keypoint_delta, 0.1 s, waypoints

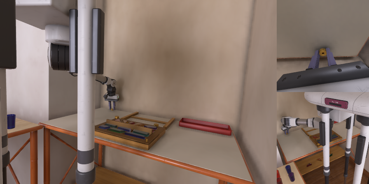R -205 277 1289, 4 97 23, -98 0 20, 23. Base. Camera 297, 1 10 100, 100 -6 0

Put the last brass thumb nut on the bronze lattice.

R500486500477500505523500495 B500500500
